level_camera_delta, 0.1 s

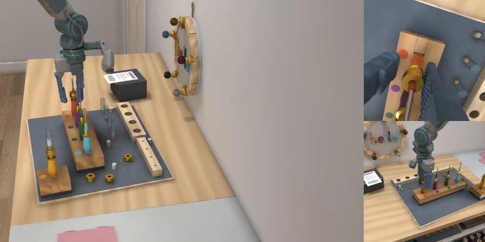R -310 705 1332, 1 100 0, 94 0 33, 34. Base. Camera 822, 2 51 86, 100 -4 0

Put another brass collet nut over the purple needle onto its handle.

R502485500500500500500 B500500500
